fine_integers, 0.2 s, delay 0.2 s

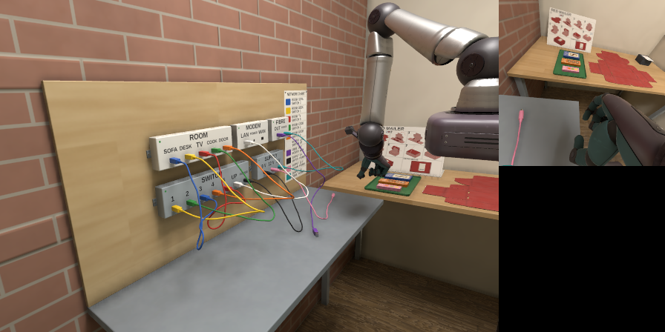R 377 -228 955, 35 -13 -93, -36 -93 0, 17, tips 17 25 107, 17 69 108, 7 43 74, -10 40 66, -21 39 59. Base. Camera 56 868 1278, 61 -75 -24, -78 -62 -4
37747,-22782,95471,29692,-5480,5820,1664,1722,2457,10654,1726,6897,10796,665,4347,7394,-964,4045,6585,-2141,3887,5944,0,0,0

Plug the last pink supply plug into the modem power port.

41029,-29357,91970,27896,-10060,5433,1660,1715,2422,10649,1750,6913,10762,666,4431,7321,-968,4043,6594,-2132,3893,5875,3,-3,-1
